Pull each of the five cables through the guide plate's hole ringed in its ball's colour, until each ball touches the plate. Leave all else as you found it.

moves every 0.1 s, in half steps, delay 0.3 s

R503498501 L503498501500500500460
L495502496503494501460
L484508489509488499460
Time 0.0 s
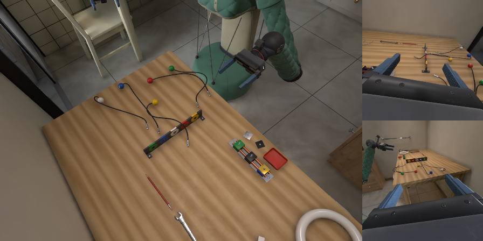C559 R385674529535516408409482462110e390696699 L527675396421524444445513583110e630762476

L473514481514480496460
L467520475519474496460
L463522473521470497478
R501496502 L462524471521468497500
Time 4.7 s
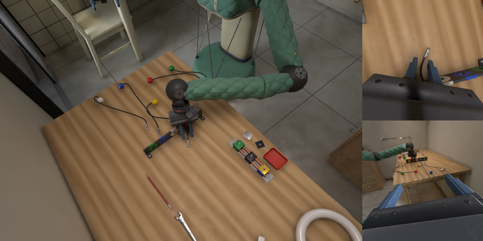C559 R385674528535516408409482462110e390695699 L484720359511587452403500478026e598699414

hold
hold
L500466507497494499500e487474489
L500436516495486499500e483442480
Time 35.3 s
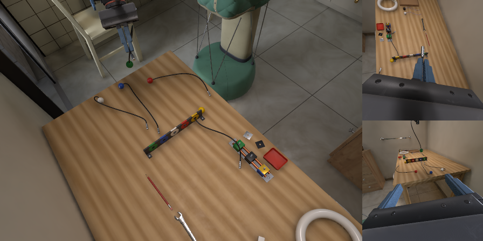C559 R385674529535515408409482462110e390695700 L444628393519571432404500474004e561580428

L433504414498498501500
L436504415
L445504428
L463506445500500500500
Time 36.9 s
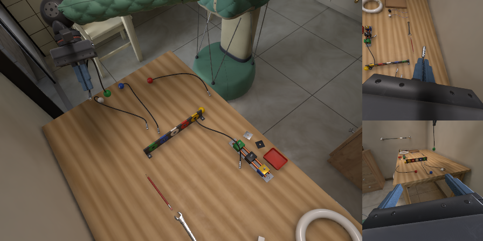C559 R385674529535515408409482462110e390695700 L416629358521571432404500471004e528594430

hold
hold
hold
hold
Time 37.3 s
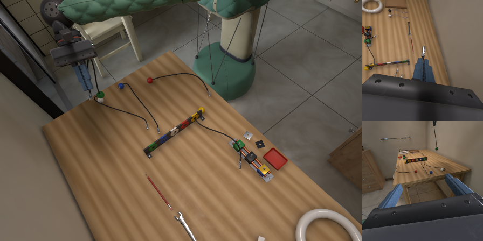C559 R385674529535515408409482462110e390695700 L416629358521571432404500470004e528594430

hold
hold
hold
hold
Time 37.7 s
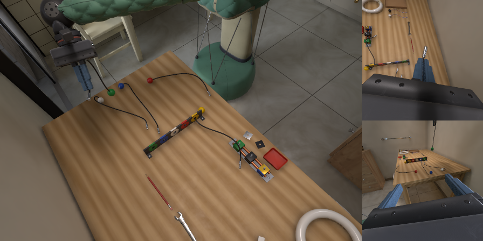C559 R385674529535515408409482462110e390695700 L416629358521571432404500471004e528594430

hold
hold
hold
hold
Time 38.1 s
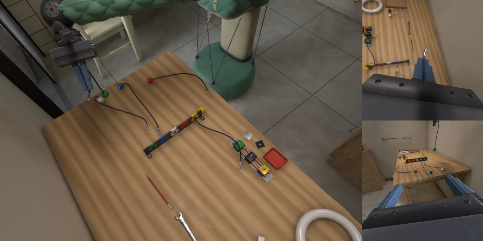C559 R385674529535515408409482462110e390695700 L416629358521571432404500470004e528594430

hold
hold
hold
hold
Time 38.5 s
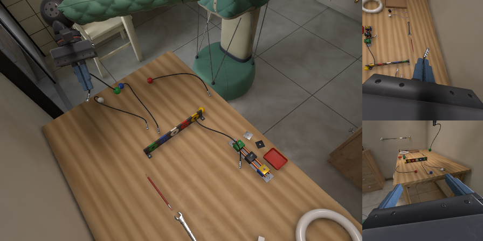C559 R385674529535515408409482462110e390695700 L416629358521571432404500470004e528594430

hold
hold
hold
hold
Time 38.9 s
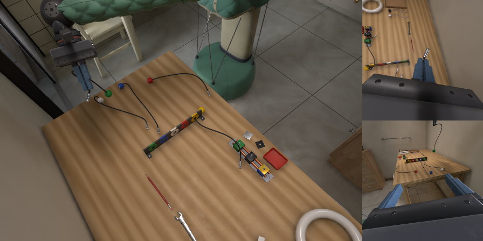C559 R385674529535515408409482462110e390695700 L416629358521571432404500470004e528594430

hold
hold
hold
hold
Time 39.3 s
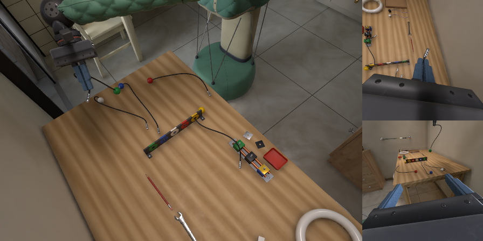C559 R385674529535515408409482462110e390695700 L416629358521571432404500470004e528594430

hold
hold
hold
hold
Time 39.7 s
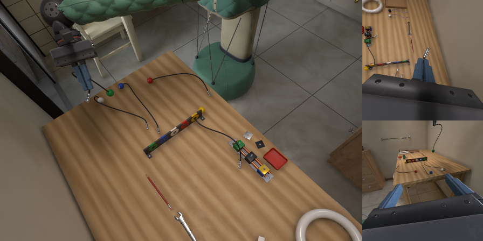C559 R385674529535515408409482462110e390695700 L416629358521571432404500470004e528594430

hold
hold
hold
hold
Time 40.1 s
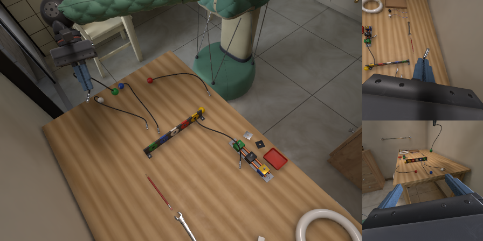C559 R385674529535515408409482462110e390695700 L416629358521571432404500470004e528594430

hold
hold
hold
hold
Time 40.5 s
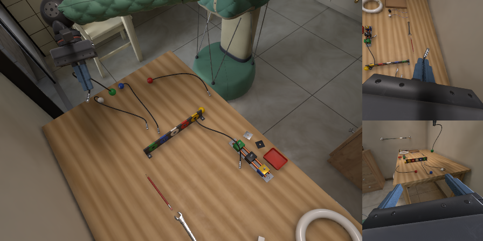C559 R385674529535515408409482462110e390695700 L416629358521571432404500470004e528594430

hold
hold
hold
hold
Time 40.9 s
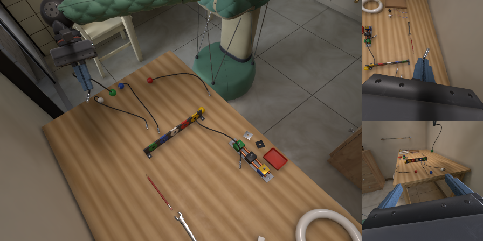C559 R385674529535515408409482462110e390695700 L416629358521571432404500470004e528594430

hold
hold
hold
hold
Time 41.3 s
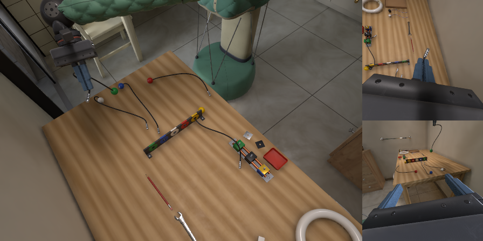C559 R385674529535515408409482462110e390695700 L416629358521571432404500471004e528594430

hold
hold
hold
hold
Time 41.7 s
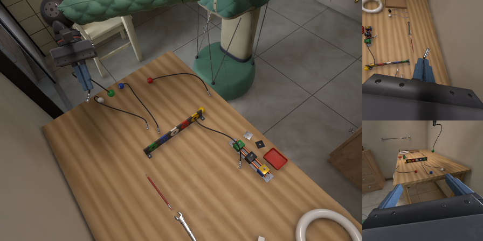C559 R385674529535515408409482462110e390695700 L416629358521571432404500470004e528594430

hold
hold
hold
hold
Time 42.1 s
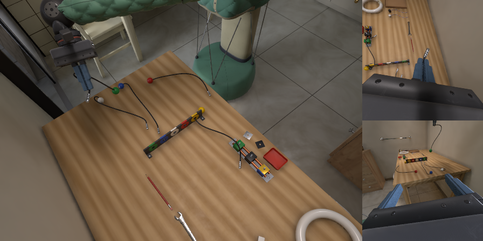C559 R385674529535515408409482462110e390695700 L416629358521571432404500470004e528594430

hold
hold
hold
hold
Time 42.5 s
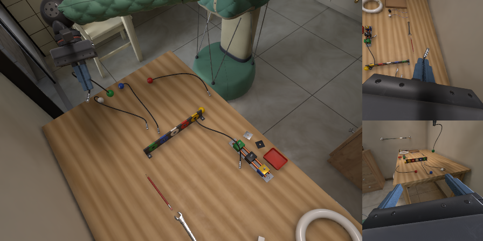C559 R385674529535515408409482462110e390695700 L416629358521571432404500470004e528594430

hold
hold
hold
hold
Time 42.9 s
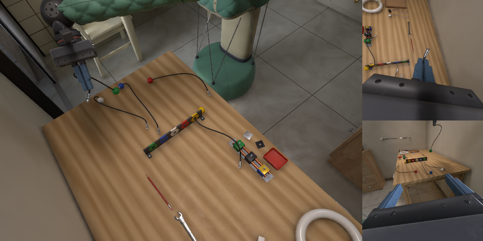C559 R385674529535515408409482462110e390695700 L416629358521571432404500470004e528594430

hold
hold
hold
hold
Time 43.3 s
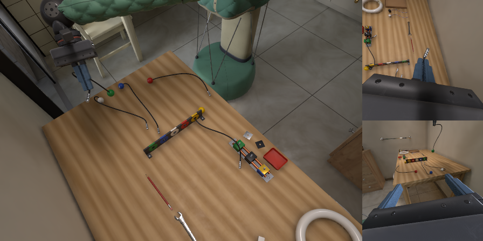C559 R385674529535515408409482462110e390695700 L416629358521571432404500470004e528594430

hold
hold
hold
hold
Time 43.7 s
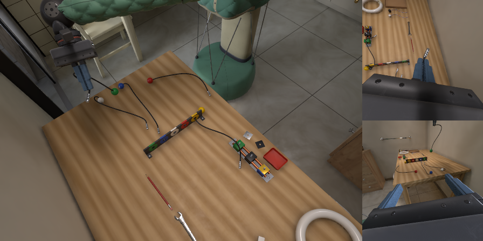C559 R385674529535515408409482462110e390695700 L416629358521571432404500470004e528594430

hold
hold
hold
hold
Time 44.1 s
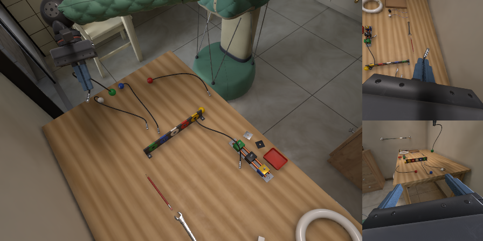C559 R385674529535515408409482462110e390695700 L416629358521571432404500470004e528594430

hold
hold
hold
hold
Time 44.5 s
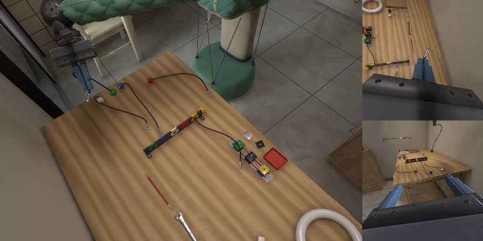C559 R385674529535515408409482462110e390695700 L416629358521571432404500470004e528594430

hold
hold
hold
hold
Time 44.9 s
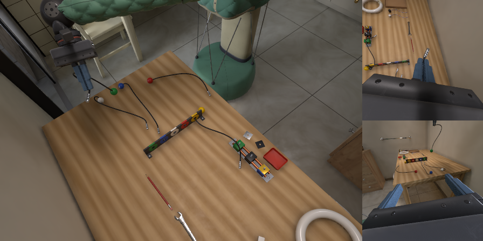C559 R385674529535515408409482462110e390695700 L416629358521571432404500470004e528594430

hold
hold
hold
hold
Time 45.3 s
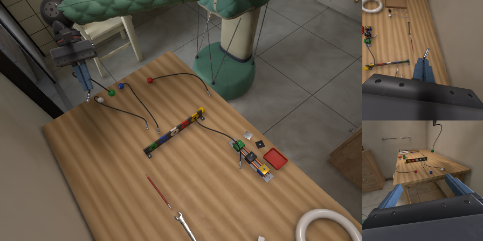C559 R385674529535515408409482462110e390695700 L416629358521571432404500470004e528594430

hold
hold
hold
hold
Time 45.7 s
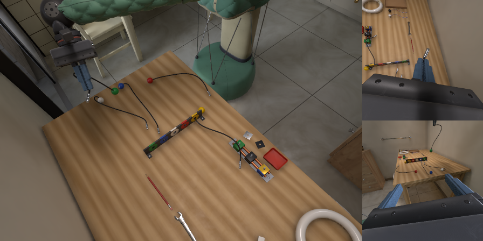C559 R385674529535515408409482462110e390695700 L416629358521571432404500470004e528594430

hold
hold
hold
hold
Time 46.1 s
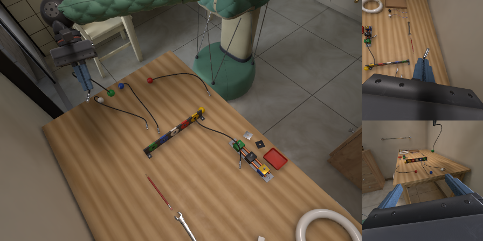C559 R385674529535515408409482462110e390695700 L416629358521571432404500470004e528594430

hold
hold
hold
hold
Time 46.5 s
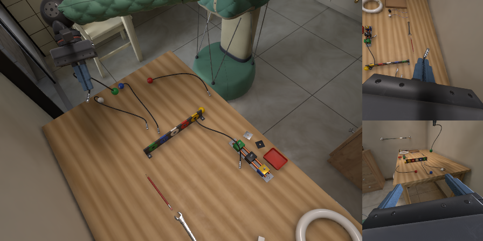C559 R385674529535515408409482462110e390695700 L416629358521571432404500470004e528594430

hold
hold
hold
hold
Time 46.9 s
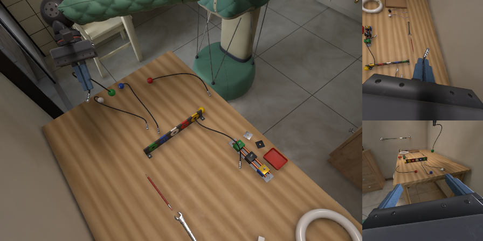C559 R385674529535515408409482462110e390695700 L416629358521571432404500470004e528594430

hold
hold
hold
hold
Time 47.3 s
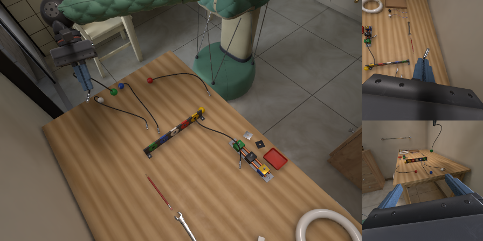C559 R385674529535515408409482462110e390695700 L416629358521571432404500470004e528594430

hold
hold
hold
hold
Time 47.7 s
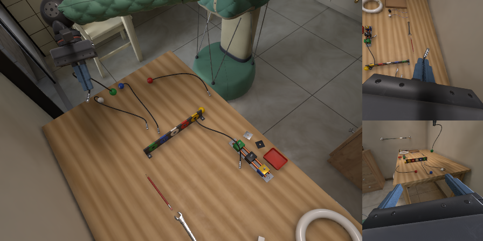C559 R385674529535515408409482462110e390695700 L416629358521571432404500470004e528594430

hold
hold
hold
hold
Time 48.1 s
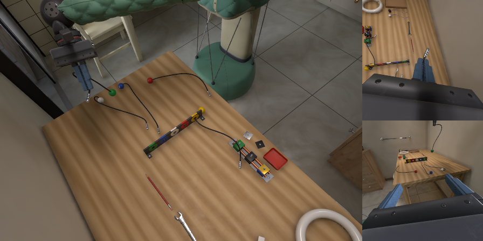C559 R385674529535515408409482462110e390695700 L416629358521571432404500470004e528594430

hold
hold
hold
hold
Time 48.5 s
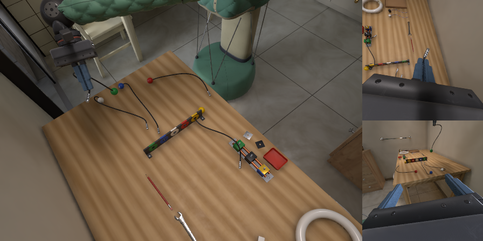C559 R385674529535515408409482462110e390695700 L416629358521571432404500470004e528594430

hold
hold
hold
hold
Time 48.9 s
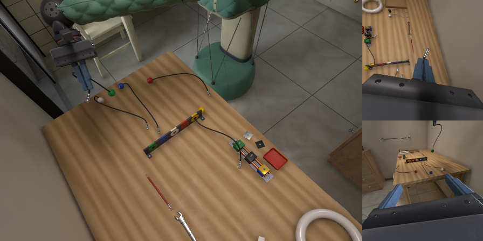C559 R385674529535515408409482462110e390695700 L416629358521571432404500470004e528594430

hold
hold
hold
hold
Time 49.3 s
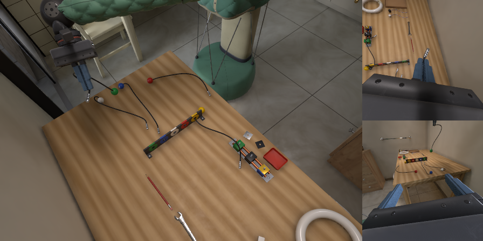C559 R385674529535515408409482462110e390695700 L416629358521571432404500470004e528594430

hold
hold
hold
hold
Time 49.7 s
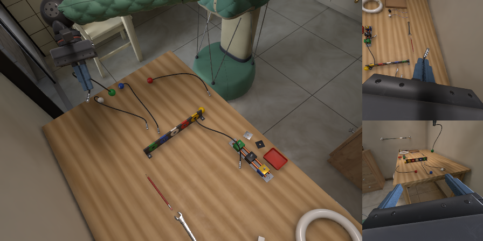C559 R385674529535515408409482462110e390695700 L416629358521571432404500470004e528594430

L503502498
L500522488500494500500
L498548478500488500500
L493572469500484500500
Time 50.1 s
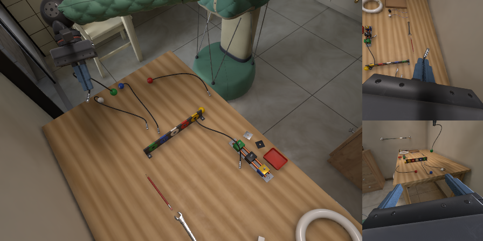C559 R385674529535515408409482462110e390695700 L416629358521571432404500470004e528594430

L492584463500482500500
L492586463500482500500
L493586465500482500500
L495586468500482500500
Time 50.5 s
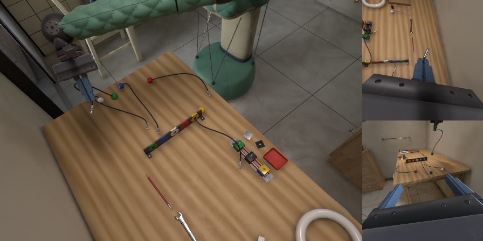C559 R385674529535515408409482462110e390695700 L415639354526571434407500464004e523599430

L499588470498482501500
L507588484498482501500e439572515
L518586499501482502500
L528580516501484502500
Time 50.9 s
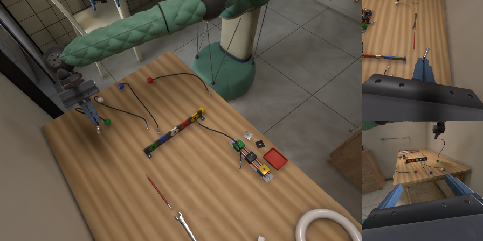C559 R385674529535515408409482462110e390695700 L413660345536571439414501450004e511613431

L534578526500486500500
L536576530500488500500
L536574530501488502500
L540576532503486501500
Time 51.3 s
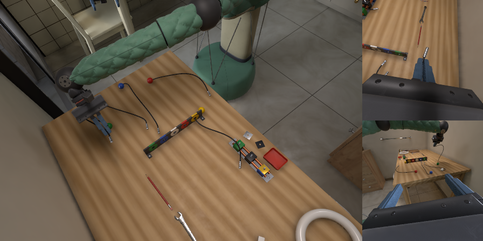C559 R385674529535515408409482462110e390695700 L416678346543571444420500439004e508622430

L542576536504486502500
L550574540506488506500
L557572545507488508500
L557564541510488508500
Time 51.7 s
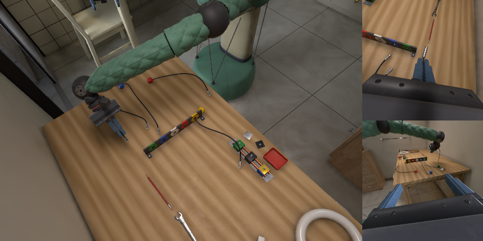C559 R385674529535515408409482462110e390695700 L424695352547571448426500432004e514626425

L548554530509490507500
L536538506508492505500
L526526489505494504500
L516512488
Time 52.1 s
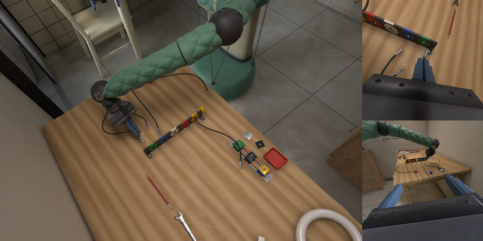C559 R385674529535515408409482462110e390695700 L433708360547575454431499427004e525630419

L509500495501500502500
hold
hold
hold
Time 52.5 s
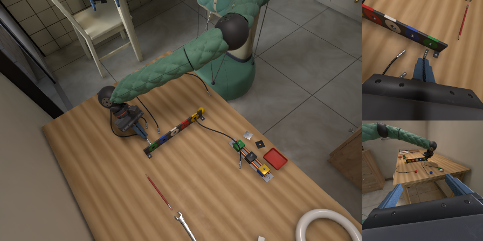C559 R385674529535515408409482462110e390695700 L439715360547578459435500424004e530633416

hold
L502498499495500496500e469508511
L500498500492500491500e461508516
L501498502491500489500
L501498502490500487500
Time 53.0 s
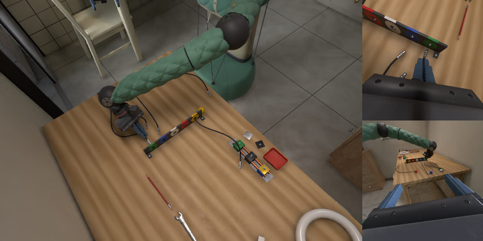C559 R385674529535515408409482462110e390695700 L439715360547578459435500424004e530633416

L503500501488500488500
L503500501489500490500
L503498501491500489500
L502498499490500487500
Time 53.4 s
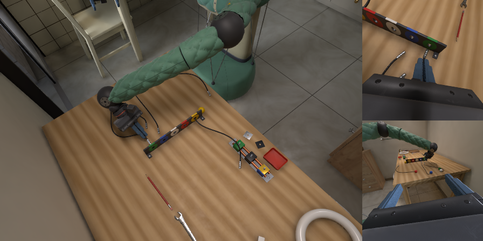C559 R385674529535515408409482462110e390695700 L439715360552573455435500424004e526633418

L502498499488500488500
L503498501490500492500
L503498501494500494500
hold
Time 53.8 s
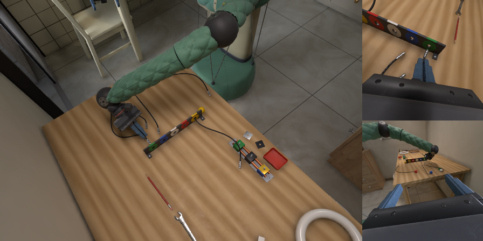C559 R385674529535515408409482462110e390695700 L438715360558565450435500424004e521633420

hold
hold
hold
L504498500
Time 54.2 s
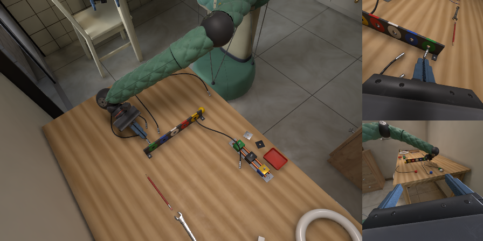C559 R385674529535515408409482462110e390695700 L438716360561558447435500424004e518634421

hold
hold
hold
L505498497504500502500
L509496495507498503500
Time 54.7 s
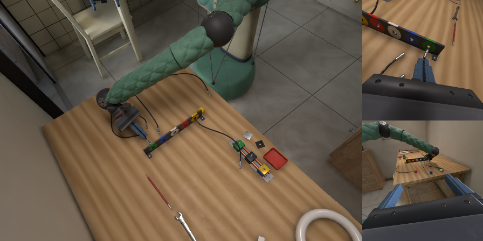C559 R385674529535515408409482462110e390695700 L439716360561558447435500424004e518634421

L511496491508498505500
L513496490506498506500
L514496485
L517496481
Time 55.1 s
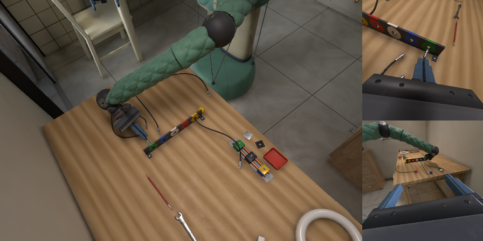C559 R385674529535515408409482462110e390695700 L439715359561561449435501424004e519634421

L518498480
L521498476
L521498476
L518498480500500500518
